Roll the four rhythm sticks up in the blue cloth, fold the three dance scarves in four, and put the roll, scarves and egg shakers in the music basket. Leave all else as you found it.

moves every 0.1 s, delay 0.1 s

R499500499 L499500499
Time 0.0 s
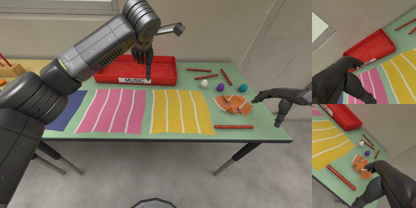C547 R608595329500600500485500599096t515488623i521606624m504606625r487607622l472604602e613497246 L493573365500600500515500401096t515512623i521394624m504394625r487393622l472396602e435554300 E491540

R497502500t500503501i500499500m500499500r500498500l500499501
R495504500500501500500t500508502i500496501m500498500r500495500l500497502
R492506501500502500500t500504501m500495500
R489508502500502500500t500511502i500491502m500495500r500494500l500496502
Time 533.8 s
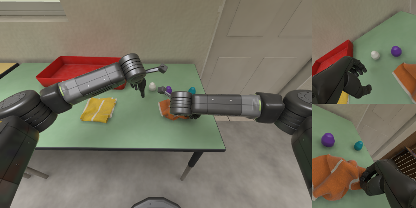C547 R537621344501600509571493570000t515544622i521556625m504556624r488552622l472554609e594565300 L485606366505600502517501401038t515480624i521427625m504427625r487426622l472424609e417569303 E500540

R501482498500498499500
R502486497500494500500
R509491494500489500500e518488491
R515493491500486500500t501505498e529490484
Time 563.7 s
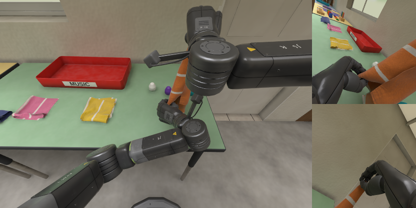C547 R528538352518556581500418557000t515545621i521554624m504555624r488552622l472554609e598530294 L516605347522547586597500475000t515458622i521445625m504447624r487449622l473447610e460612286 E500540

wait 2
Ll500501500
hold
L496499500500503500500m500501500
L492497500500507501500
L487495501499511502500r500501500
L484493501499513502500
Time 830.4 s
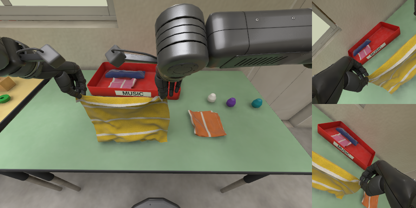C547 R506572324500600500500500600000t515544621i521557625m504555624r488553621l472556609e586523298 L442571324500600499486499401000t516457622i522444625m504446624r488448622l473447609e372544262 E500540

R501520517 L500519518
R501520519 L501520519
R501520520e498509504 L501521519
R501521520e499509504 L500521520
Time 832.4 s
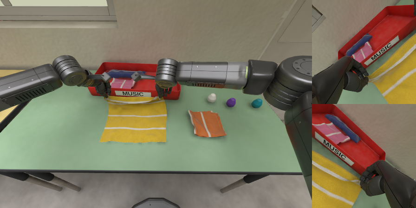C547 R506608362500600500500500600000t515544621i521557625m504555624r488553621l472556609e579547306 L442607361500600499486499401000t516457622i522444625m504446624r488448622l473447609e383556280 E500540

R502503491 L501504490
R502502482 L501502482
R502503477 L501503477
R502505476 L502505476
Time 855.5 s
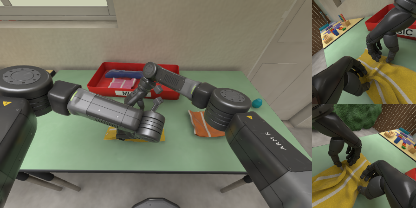C547 R477623343503598481406496466022t515528625i521566626m504566625r487566622l472568609e549570308 L477623321504598519592503462023t514472624i521434625m504434625r487434622l472431609e426553307 E500540

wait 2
Rt500498500i500501500m500501500r500501500l500501500 Lt501503500i500497500m500497500r500497500l500497500
Rt500496500i500503500m500503500r500504500l500504500 Lt501504500i500496500r500496500l500496500
Rm500503500 Lm500497500
Lt500502500
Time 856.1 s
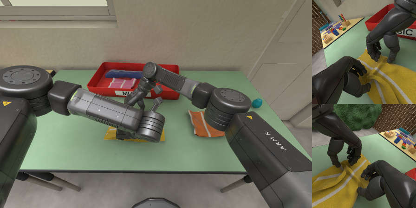C547 R477623343503598481406496466031t515524625i521570626m504570625r487571622l472573609e549570308 L477623321504598519592503462032t515476624i521430625m504430625r487429622l472427609e426553307 E500540

hold
hold
Rt500499500i500502500m500501500r500501500l500501500 Lt500503500i500497500m500497500r500497500l500497500
Rt500496500i500504500m500504500r500504500l500504500 Lt500504500i500496500m500496500r500496500l500496500
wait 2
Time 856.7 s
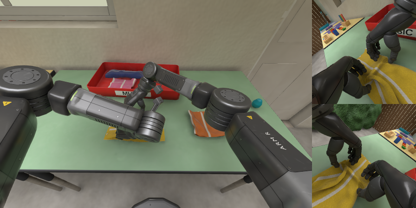C547 R477623343503598481406496466037t515521625i521573626m504573625r487574622l472576609e549570308 L477623321504598519592503462038t515479624i521426625m504426625r487426622l472424609e426553307 E500540

hold
hold
Rt500499500i500501500m500501500l500501500 Lt500503500i500498500m500498500r500498500l500497500
Rt500497500i500503500m500503500r500503500l500503500 Li500497500m500497500r500497500
Lt500503500
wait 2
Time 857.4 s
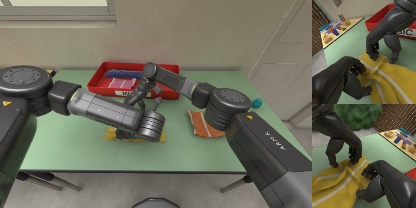C547 R477623343503598481406496466044t515517625i521576626m504577626r487578622l472580609e549570308 L477623321504598519592503462045t515483624i521423625m504423626r487422622l472420609e426553307 E500540

hold
Rt500498500i500502500m500501500r500501500l501501500 Lt500502500i500498500m500498500r500498500l500498500
Rm500502500l500502500
Rr500501500
Rl500501500
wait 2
R501501498 L500501498
R501502496499499500500 L500502498
R500503495498498500500 L500503497
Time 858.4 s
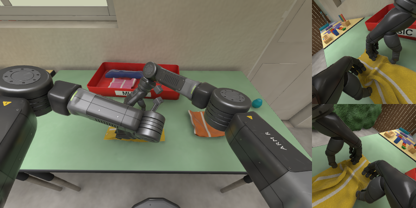C547 R477623343503598481406496466049t514515625i521579626m504579626r487579622l472582609e550570308 L477623321504598519592503462050t515485624i521421625m504421626r487420622l472418609e426554307 E500540

R500503495498497500500 L500504497500501501500
R500504496498498499500 L500504497
R500505498 L500505498
R500506499 L500505499
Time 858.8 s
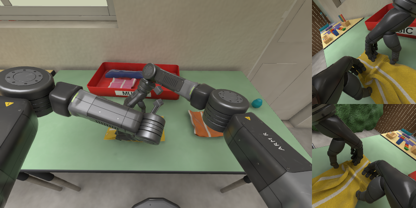C547 R477625341505597478407496463049t514515625i521579626m504579626r487579622l472582609e547571308 L477625320503598519592504461050t515485624i521421625m504421626r487420622l472418609e427555307 E500540

R500506499500499500500 L500506500e500509500
R500505499 L501505499e500508500
R500503499 L501504499
R500501499
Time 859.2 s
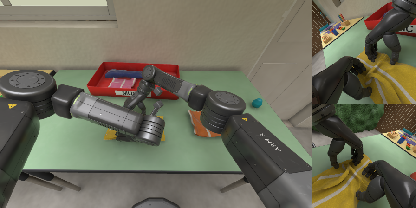C547 R477627341505597477407496462049t514515625i521579626m504579626r487579622l472582609e546572307 L477626320503598519592504461050t515485624i521421625m504421626r487420622l472418609e427557307 E500540

hold
L500501499
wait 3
R501501499 L500501499
R501503499 L500502500
R501504498 L500503500
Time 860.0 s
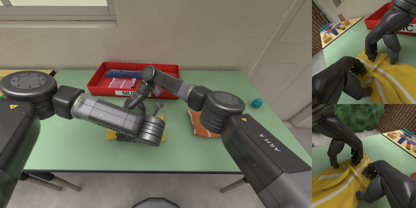C547 R477627341505597478407496462049t514515625i521579626m504579626r487579622l472582609e546572307 L477627320503598519592504461050t515485624i521421625m504421625r487420622l472418609e427557307 E500540

R500504498 L500503500
L500503499m499500499
Rr500501500
R500504498t501500500 L501503499
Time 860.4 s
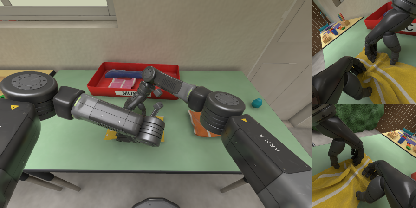C547 R477628341505597478407496462049t514515625i521579626m504579625r487579622l472582609e547573307 L477628320503598519592504461050t515485624i521421625m504421624r487420622l472418609e427557307 E500540

hold
L500503500m500500501
L500503500
Lt500501501
hold
Rm500501500r501501499
Lm501500501
Rt501500499
Lt501502500
Rr499500501
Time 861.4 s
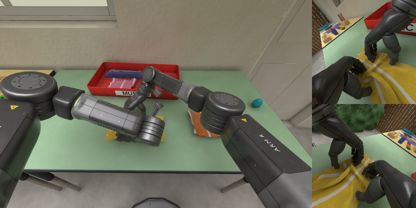C547 R477628341505597478407496462050t515514624i521579626m504579625r488580621l472582609e547573308 L477628321504598519592504461049t515485625i521421625m504421625r487420622l472418609e427557308 E500540

R501503499
Rm500502501r499499501
Rt499500501
hold
hold
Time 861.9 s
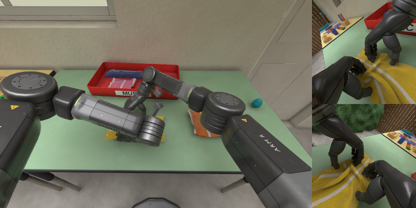C547 R477628341504597478407496462050t515514624i521579626m504579625r487580622l472582609e547573308 L477628321503598519592504461050t515486625i521421625m504421625r487420622l472418609e427558308 E500540

R500504499501500498500m501501501 L500504500499500499500t500501500m499499501
Rt500502500i500498499r500496500l500496500 L500503500499500498500t500499500i500501500m499500500r500504500l500504500
Rt500506499i500496499m500499500r500493500l500493500 Lt500494499i500503500m500502500r500506500l500506500
hold
Rt500506499i500497500m499499500l500496500 L501504499t500494499i500503500
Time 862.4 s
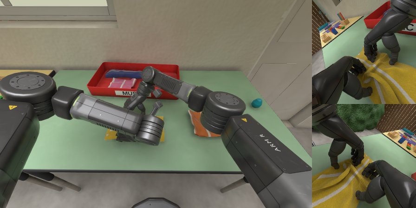C547 R477628341505598479407497462045t515517624i521576625m504578625r488577622l472577609e547573308 L477628321505598518592503461046t515483624i521422625m504422625r487424622l472423609e426557307 E500540

Rt500504500i500497500m500498500r500495500l500497500 L501504499500500500500t500496500i500503500m500503500r500503500l500502500
R502505499499500499500 Lt500501501i500501500m500501501r501500500l500499500
R500501500500500500500t500503500i500498500m500498500r500496500l500498500 L500500500m500500501r500501500l500501500
Rt500503500i500497500m500498500r500496500l500498500 Lt500497500i500503500m500501501r500502500l500502500
